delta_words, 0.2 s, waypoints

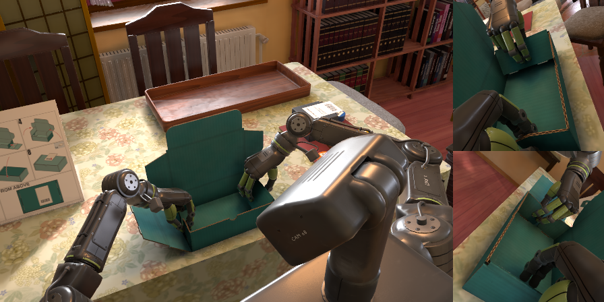R 53 746 831, -12 99 -4, -92 -12 -38, 29, tips 15 26 124, 24 70 125, 7 71 125, -10 41 62, -21 39 57. L -139 754 728, 19 98 -9, -72 7 -69, 0, tips 13 -38 124, 23 -49 124, 6 -55 125, -10 -43 56, -22 -42 51. Base. Camera 1544, -3 58 81, 100 5 0

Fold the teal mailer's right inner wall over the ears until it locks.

R right 3 down 3 away 1 tipaway 0 close 16t500502500i499496500m500496500r500500501l500500500 L down 1 tipaway 0t505486495i499503499m499508496r500500500l500500500 B500500500
